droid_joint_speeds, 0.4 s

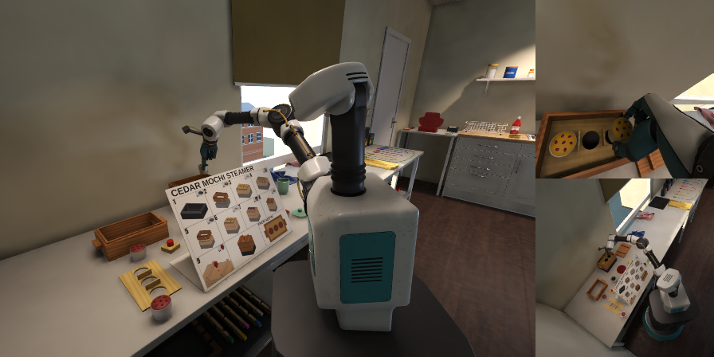R joints -19 127 60 -73 55 -117, 520 -627 1067, 16 6 -99, 28 -96 -1, 27, tips 14 17 124, 15 73 125, 6 45 63, -10 43 56, -22 42 51. Torso joints 248. Base. Camera 181 454 1399, 3 -94 -34, -100 -4 1

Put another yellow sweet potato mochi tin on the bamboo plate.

[-0.09, -0.08, -0.08, 0.11, -0.08, -0.21, 0.88, 0.000, 0.000, 0.000, 0.000, 0.000, 0.000, 0.000, 0.000, 0.000, 0.000, 0.000, 0.000, 0.000, 0.000, 0.000, 0.000, 0.000, 0.000, 0.000]
